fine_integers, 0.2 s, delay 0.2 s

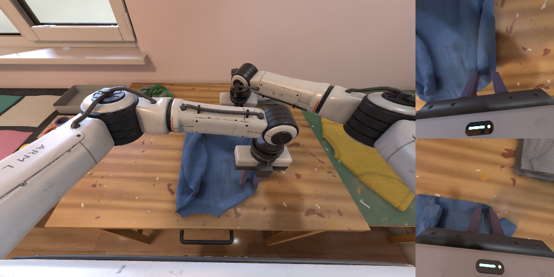R 642 -100 837, 32 0 -95, 0 -100 0, 20. L 351 -130 839, -1 0 -100, 1 -100 0, 33. Base. Camera 146 1 1306, 64 1 -77, 1 -100 0
64232,-9962,83705,-30960,10,-5094,1980,35065,-12964,83945,-31389,-81,83,3337,0,0,0

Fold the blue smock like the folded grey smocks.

64165,-9751,83208,-31016,-17,-4921,1383,35102,-12483,83596,-31389,-75,33,2338,9,-7,-2
